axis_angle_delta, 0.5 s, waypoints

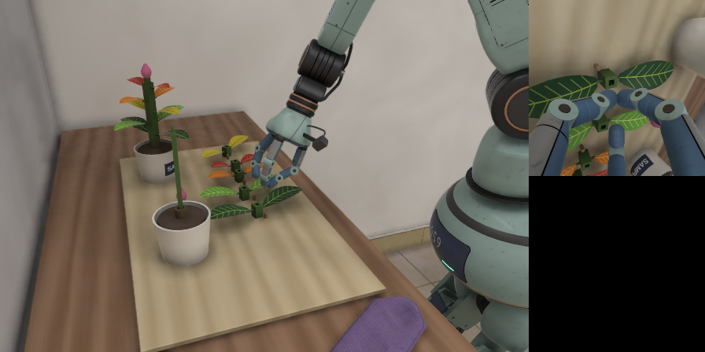R 413 -99 94, 43 21 -88, 90 -7 43, 21, tips 0 -8 147, 7 4 147, -34 19 147. Base. Camera 496 677 499, -9 -89 -45, -100 10 0

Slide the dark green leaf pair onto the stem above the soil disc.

position: -0.7 -0.6 -0.4; rotation: -0.45 0.04 -0.89 1.1; gripper: 2.0; thumb: 0.0 0.1 0.0; index: -0.1 -0.1 0.0; middle: 0.0 0.0 0.0
